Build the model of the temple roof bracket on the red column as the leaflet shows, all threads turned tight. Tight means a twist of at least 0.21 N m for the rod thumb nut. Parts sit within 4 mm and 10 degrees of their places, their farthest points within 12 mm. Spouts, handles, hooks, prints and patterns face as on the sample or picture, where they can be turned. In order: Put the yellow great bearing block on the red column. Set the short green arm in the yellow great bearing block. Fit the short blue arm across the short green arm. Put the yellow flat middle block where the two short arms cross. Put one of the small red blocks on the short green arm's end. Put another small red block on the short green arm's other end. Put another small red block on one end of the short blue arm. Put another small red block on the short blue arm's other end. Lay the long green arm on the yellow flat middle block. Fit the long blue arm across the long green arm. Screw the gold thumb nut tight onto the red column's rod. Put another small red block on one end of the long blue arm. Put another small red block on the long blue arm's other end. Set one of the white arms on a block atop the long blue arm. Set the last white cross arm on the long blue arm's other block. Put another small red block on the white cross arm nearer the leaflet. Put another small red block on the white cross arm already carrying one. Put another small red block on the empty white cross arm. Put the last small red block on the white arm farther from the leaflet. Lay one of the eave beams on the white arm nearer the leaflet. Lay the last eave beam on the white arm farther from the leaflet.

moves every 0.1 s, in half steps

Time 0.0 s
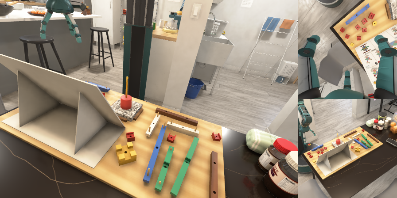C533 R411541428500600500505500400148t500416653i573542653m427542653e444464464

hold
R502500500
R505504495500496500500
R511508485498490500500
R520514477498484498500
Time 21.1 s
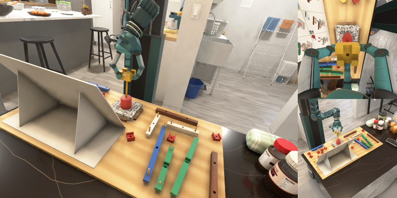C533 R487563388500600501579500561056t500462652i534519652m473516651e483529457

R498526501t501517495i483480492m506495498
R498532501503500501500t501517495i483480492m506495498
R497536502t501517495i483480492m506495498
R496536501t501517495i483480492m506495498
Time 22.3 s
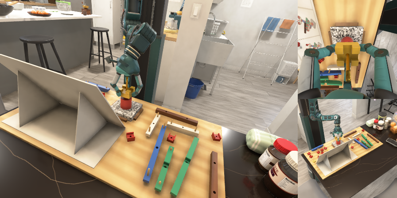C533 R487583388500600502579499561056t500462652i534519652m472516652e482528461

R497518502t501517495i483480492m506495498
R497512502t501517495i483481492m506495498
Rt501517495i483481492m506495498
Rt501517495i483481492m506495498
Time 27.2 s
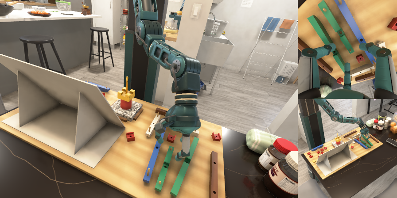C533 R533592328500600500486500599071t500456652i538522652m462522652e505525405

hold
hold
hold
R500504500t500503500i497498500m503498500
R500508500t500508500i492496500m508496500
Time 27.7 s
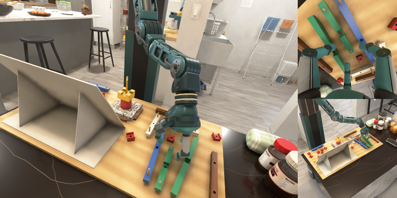C533 R533593328500600501486499599068t500458652i537521652m463521652e505524405

R500510500499500498500t500512500i490494500m510494500
R500510500t500512500i490494500m510494500
R500512500t500502500i497498500m503498500
R500512500t500508497i488493496m512493496
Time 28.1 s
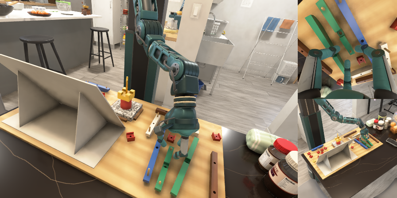C533 R533595328500600500486500599046t500469652i527516652m473516652e505524405

R500510500t500503500i497498500m503498500
R500512500t500505499i494496498m506496498
R500518500t500512496i486492494m513492494
R500526500t500500501i499500500m500500501
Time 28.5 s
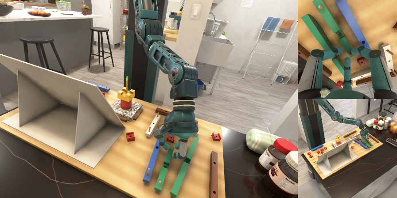C533 R533598328500600500486500599020t500479649i515509648m485509648e505524404

R500526500t500504500i495497499m505497499
R500520500t500493503i509505504m491505504
R498514501i508504503
R497514502i509505504m492504503
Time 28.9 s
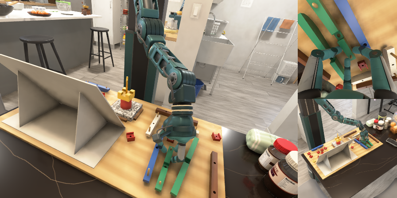C533 R533602328500600500486500599035t500474652i522513652m478513652e505522403

R497508499i504502502
Ri502501501m499501500
hold
hold
Rt500505500i497498500m504498500
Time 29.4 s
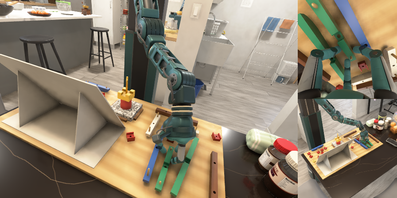C533 R533602328500600500486500599037t500473652i522513652m476514652e506522402

Ri496498500
Rt500505500m504498500
Rt500505500i496498500m504498500
Ri496498500m504498500
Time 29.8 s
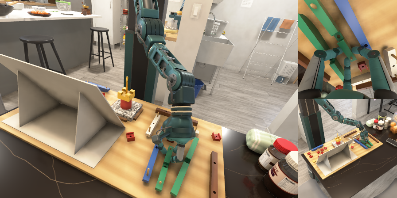C533 R533603328500600500486500599027t500479653i519511653m481511652e505522403

Rt500501500i499500500m502499500
Rt500504498i494496497m505497497
Rt500509495i488493493m511494494
Rt500512494i484491491m514492492
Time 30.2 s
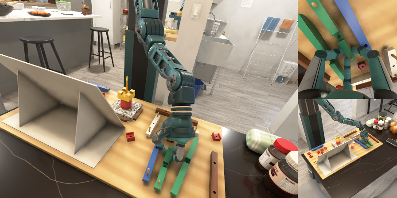C533 R533603328500600500486500599021t500483651i518511652m485509650e505522403

hold
hold
Ri483490491
R500494500
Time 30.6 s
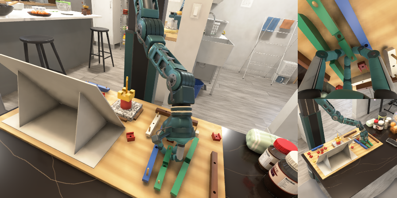C533 R533603328500600500486500599018t500485650i519511652m487507649e505522403

R500480500
R500462500
R500438500
R500420500
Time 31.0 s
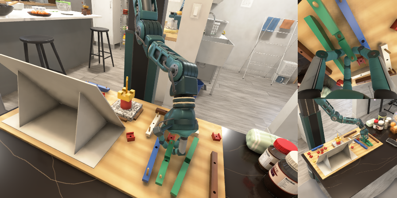C533 R533594328501600500486500599017t500486650i519511652m487507649e504524405

R498416501
R500422500
R500440500
R500460500
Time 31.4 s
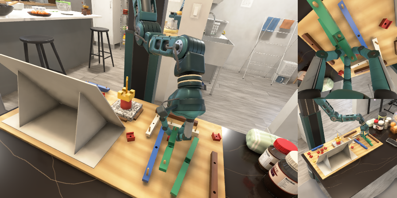C533 R533579328501600500486500599017t500486650i519511652m487507649e504525407

R500482500
R500494500
hold
hold
B498500500
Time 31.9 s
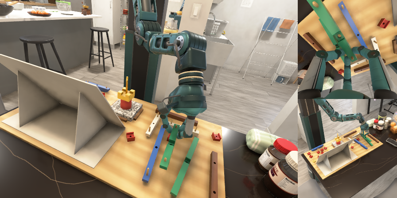C533 R533578328500600500486500599017t500486650i519511652m487507649e504525406

B491500500
B477500500
B462500500
B450500500
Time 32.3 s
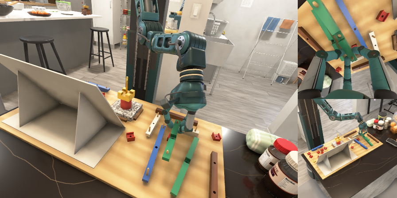C533 R536579337501600501486499599017t500486650i519511652m487507649e506525414

B442500500
B437500500
B435500500
B439500499
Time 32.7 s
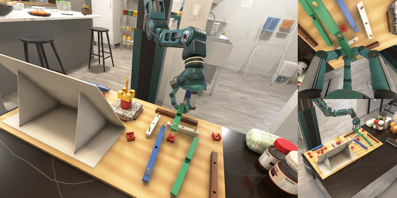C533 R545578363500600500486500599017t500486650i519511652m487507649e514525438

B446500499
B457500500
B470500500
B485500500
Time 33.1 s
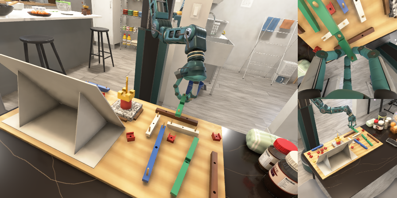C533 R550577379500600500486501599017t500486650i519511652m487507649e520525455

hold
hold
hold
hold
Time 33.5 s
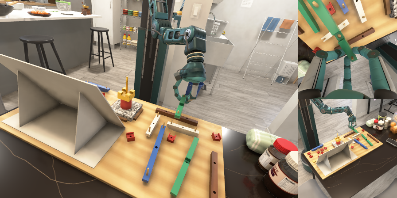C533 R549578378501600500486500599017t500486650i519511652m487507649e521525456

hold
hold
hold
hold
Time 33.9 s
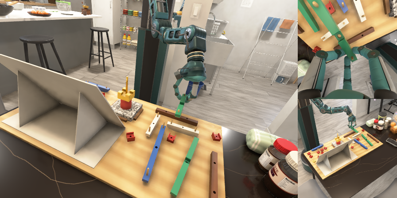C533 R550578378500600500486500599017t500486650i519511652m487507649e521525456

R486492500500512500500
R471482503500526500500
R452472504502540499500
R440468504503550501500
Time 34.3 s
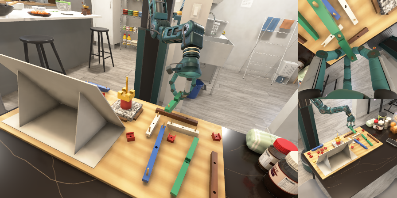C533 R543574379501600501506499600017t500486650i519511652m487507649e519526457

R432462503503560501500
R427460503503564501500
R427458503504564502500
R427458503502564503500
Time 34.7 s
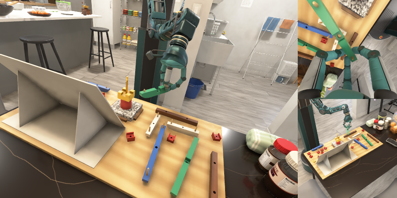C533 R528566379501600502549498587017t500486650i519511652m487507649e517525455

R427458503502564503500
R426460505504564502500
R427460503504564502500
R427462503504564502500
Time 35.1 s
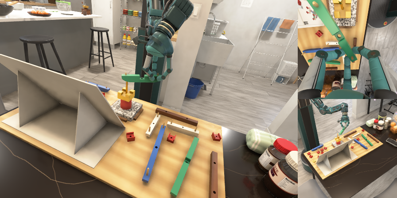C533 R513558380502600503582497557017t500486650i519511652m487507649e514523450

R430466504502562503500
R433472504502558503500
R443484505504552502500
R455496501504542502500
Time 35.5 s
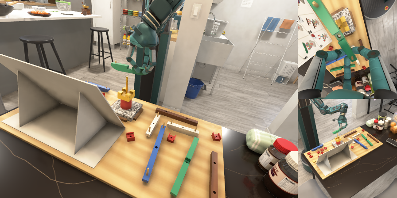C533 R500553381502600504598497520017t500486650i519511652m487507649e509519444

R474514501502524503500
R488524501
R498520501
R501508502500500500500
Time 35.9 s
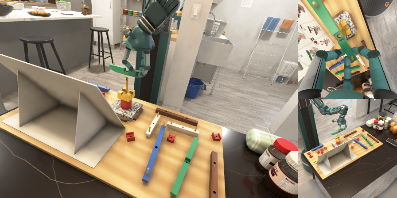C533 R498557381501600504599499513017t500486650i519511652m487507649e508519444

hold
hold
hold
R500504500504500499500
R500510500507502500500
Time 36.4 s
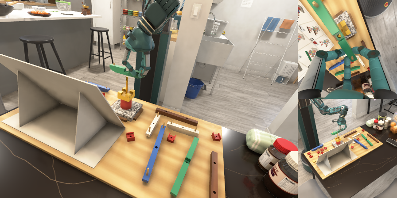C533 R498557381501600506599498513017t500486650i519511652m487507649e508518444

R500514500
R500516500503500501500
R500514500
R500510500
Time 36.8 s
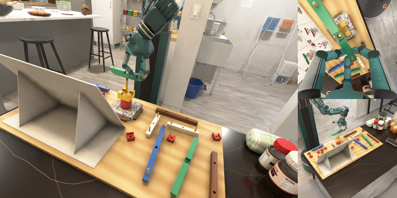C533 R498560381501600508599498513017t500486650i519511652m487507649e508518443

hold
R501502502
hold
hold
R498504501499500498500
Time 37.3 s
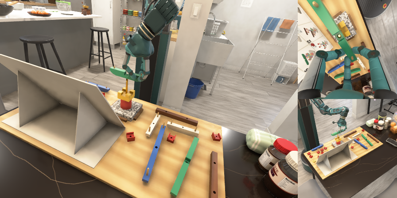C533 R498561382501600508599498513017t500486650i519511652m487507649e508518443

R498510501
R498516501499500498500
R500520500499500498500
R498524501498502497500
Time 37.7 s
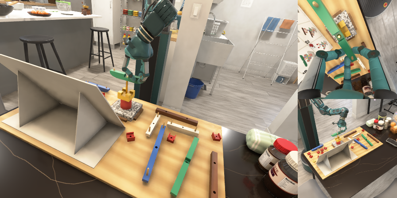C533 R498564382502600507599497513017t500486650i519511652m487507649e508519444

R498526501
R498528501497500499500
R500528500
R500528500
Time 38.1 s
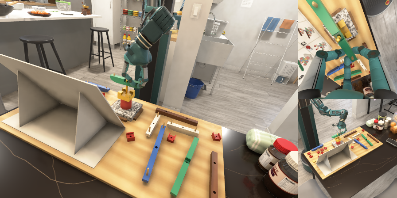C533 R498569382503600506599496512017t500486649i519511652m488507649e507520446

R500526500
R500524500
R500520500
R500514500
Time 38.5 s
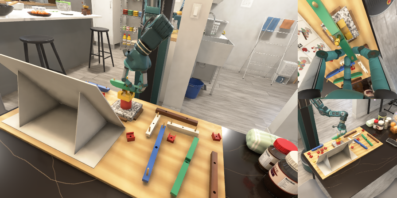C533 R498574382503600506599496512017t500486649i519511652m488507649e507521446

R498510501
R500512500502500503500
R500514500503500505500
R500510500
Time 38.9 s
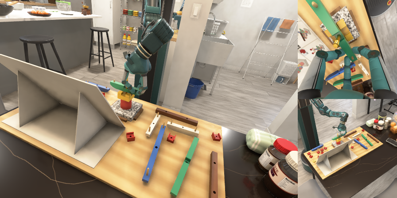C533 R498577382502600507599497512017t500486649i519511652m488507649e508520445

hold
hold
hold
R500504500
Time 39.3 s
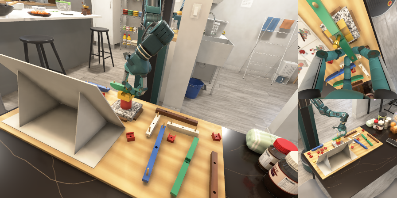C533 R498578382501600507599498512017t500486649i519511652m488507649e508520445

R500508500
R500510500
R500508500
R500506500
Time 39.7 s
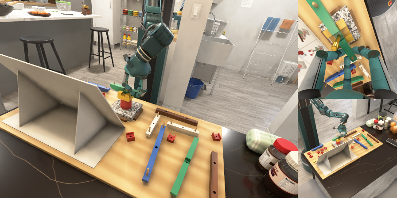C533 R498579382501600507599498512017t500486649i519511652m488507649e508520445

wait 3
Rt500504498i484491492m507496496
Rt500498500i492495496m500500499
Rt500491503i500500499m492504503
Rt500489503i503502500m490506504
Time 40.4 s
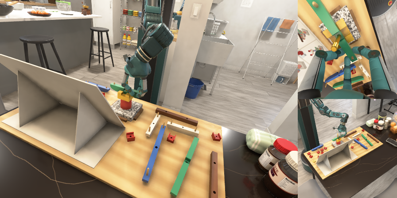C533 R498580382501600507599498512021t500483650i520512652m486508649e508520445

Rt500489503m489506504
Rt500491502i503502501
Rt500491502i501501500m498501500
hold
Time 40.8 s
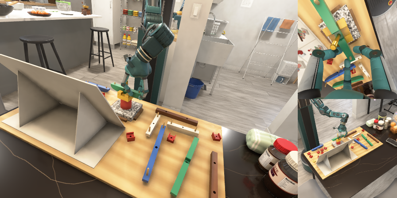C533 R498579381501600507599498512035t500476651i523513652m476514653e508520445

Rt500492502
Rt500492502
Rt500491503
hold
Rt500491503
R495488503t500486502i503502500m497502500
R495462503t500485502
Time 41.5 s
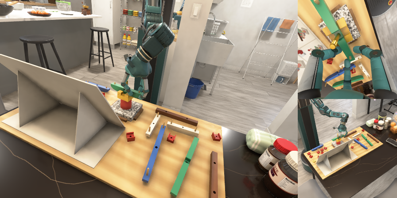C533 R499579381501600507599498512038t500473652i523513652m476514653e508520445

R495430503t500489502
R498400501t500504499
R483390507498502501500t500508499
R456398513493508504500
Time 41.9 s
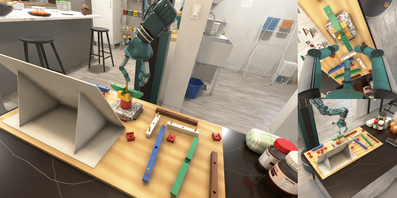C533 R497561382501600506599498512046t500467653i526515652m474515653e507519444

R425430529490516507500m501500500
R402474547488524508500
R392512566492530506500
R398538574495534503500
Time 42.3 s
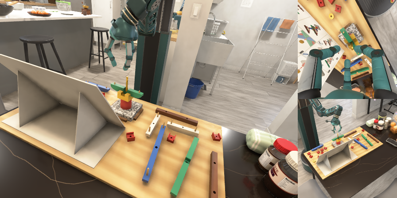C533 R479553391497600499600503497043t500470653i526515652m474515653e500524450

R411552575498538501500
R419560579500540500500
R424564583503542498500
R425564585502544496500
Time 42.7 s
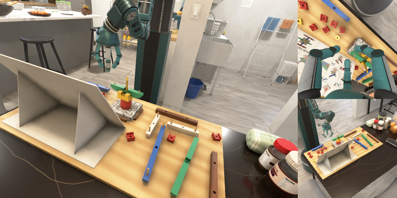C533 R462564407497600499595502469043t500470653i526515652m474515653e494530462

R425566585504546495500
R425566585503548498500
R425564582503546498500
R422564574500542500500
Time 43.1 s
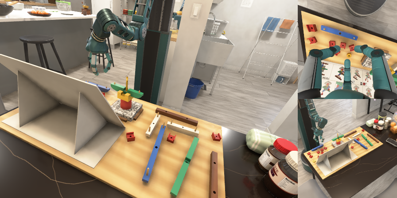C533 R446578424501600501580500440043t500470653i526515652m474515653e488533471

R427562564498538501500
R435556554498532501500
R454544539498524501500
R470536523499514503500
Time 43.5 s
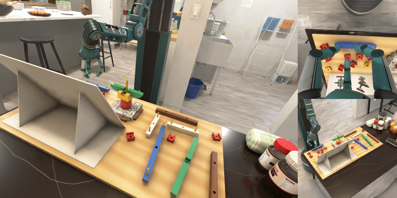C533 R433589435501600500564499423043t500470653i526515652m474515653e484533475

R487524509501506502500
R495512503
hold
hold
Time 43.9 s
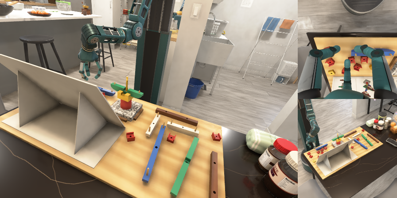C533 R431593437500600500562500422043t500470653i526515652m474515653e483533475

hold
R514498488
R524498479
R519498482498500501500
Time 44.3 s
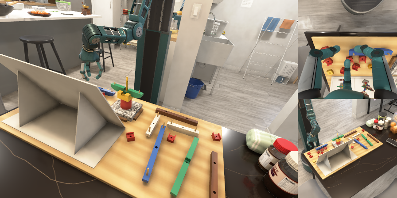C533 R434592435500600500562500422043t500470653i526515652m474515653e484533474

R507498493
hold
hold
hold
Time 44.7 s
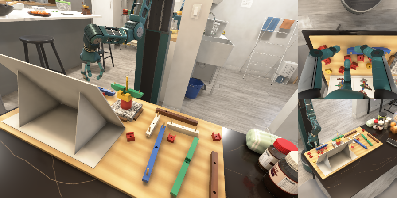C533 R434592434500600499562500422043t500470653i526515652m474515653e484533474

R500490500e500490500
R500474500e500472500
R500458500e500458500
R500456500e500454500
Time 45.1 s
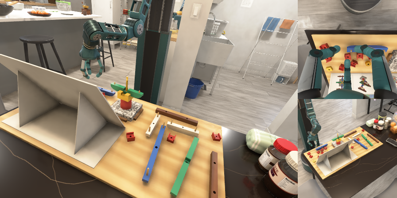C533 R434587434500600499562500422043t500470653i526515652m474515653e484529474

R500462500e500460500
R500478500e500474500
hold
hold
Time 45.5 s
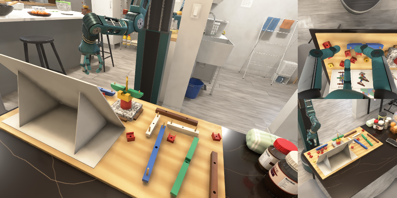C533 R434582434500600499562499422043t500470653i526515652m474515653e484523474

hold
R500498500
hold
R514504493
R535512481
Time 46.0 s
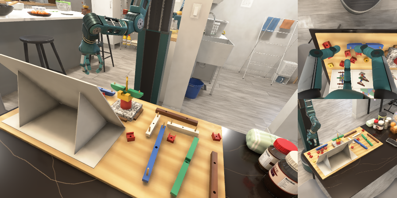C533 R435582433500600499562499422043t500470653i526515652m474515653e484523474

R562524467503500501500
R585532457
R591534453
R583530455
